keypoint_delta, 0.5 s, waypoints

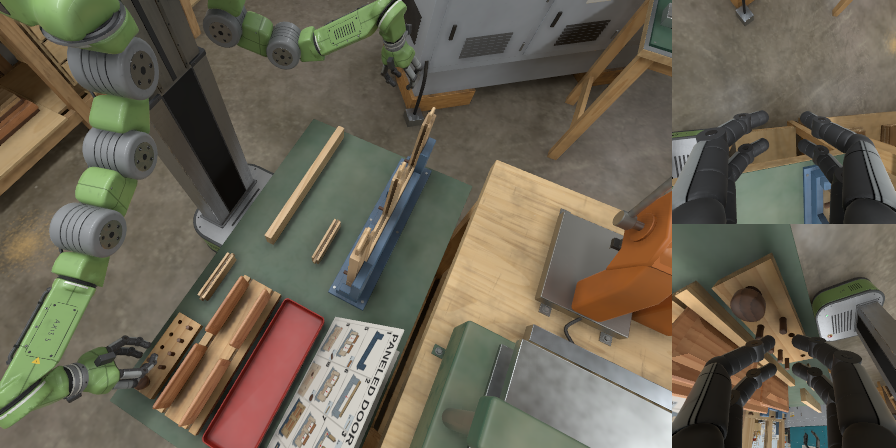R -452 895 65, 37 87 32, -66 0 75, 18, tips 18 -17 147, 18 17 147, -18 17 147, -18 -17 146. L 224 802 884, 34 94 10, 82 -25 -51, 34, tips 19 25 146, 18 -25 146, -18 -26 147, -18 25 147. Base. Camera 972, 1 91 42, 100 -1 0

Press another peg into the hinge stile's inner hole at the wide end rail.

R503511502497499504503499497t500500500i500500500m500500500r500500500 L500500500496501502504499497t500500500i500500500m500500500 B500500500
